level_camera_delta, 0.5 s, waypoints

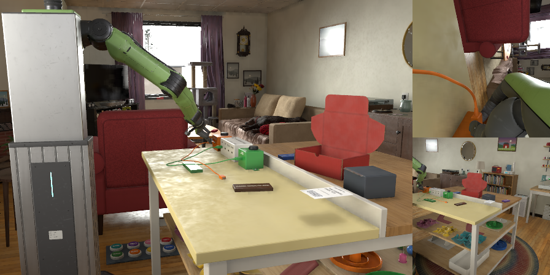R 23 338 1899, 69 68 23, -36 4 93, 0, tips 24 45 120, 14 68 126, 6 45 63, -10 44 55. Base. Camera 387, 0 17 99, 100 1 0

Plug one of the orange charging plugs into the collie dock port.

R506499497498497496500t498529483i511448471m500500500r500499500 B500500500
